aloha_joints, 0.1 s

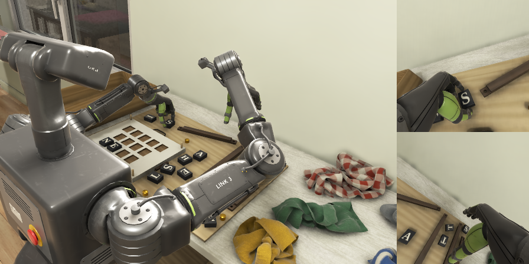R joints 92 13 -61 75 -129 97 -129, 602 -41 217, 0 0 -100, 100 0 0, 96, tips 15 -12 123, 21 106 124, 4 106 125, -13 107 122, -28 104 102. L joints 51 38 -28 78 45 -74 35, 640 313 29, 7 -28 -96, -97 -26 1, 30, tips 15 -16 124, 15 -78 125, 6 -44 74, -10 -40 67, -21 -39 60. Torso joints 300. Base. Camera -211 -552 724, 66 54 -52, 66 -75 5
[0.894, 0.663, -0.487, 1.355, 0.779, -1.284, 0.610, 0.32, 0.015, -0.016, 0.124, 0.015, -0.078, 0.125, 0.006, -0.044, 0.074, -0.010, -0.040, 0.067, -0.021, -0.039, 0.060, 1.598, 0.226, -1.068, 1.312, -2.243, 1.697, -2.256, 1.00, 0.015, -0.012, 0.123, 0.021, 0.106, 0.124, 0.004, 0.106, 0.125, -0.013, 0.107, 0.122, -0.028, 0.104, 0.102, 0.300, 0.000, 0.000, 0.000]

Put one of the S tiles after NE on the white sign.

[0.890, 0.664, -0.487, 1.353, 0.780, -1.281, 0.609, 0.25, 0.015, -0.020, 0.124, 0.015, -0.073, 0.125, 0.006, -0.044, 0.075, -0.010, -0.040, 0.066, -0.022, -0.039, 0.059, 1.598, 0.226, -1.067, 1.313, -2.243, 1.697, -2.256, 1.00, 0.015, -0.012, 0.123, 0.021, 0.106, 0.124, 0.004, 0.106, 0.125, -0.013, 0.107, 0.122, -0.028, 0.104, 0.102, 0.300, 0.000, 0.000, 0.000]
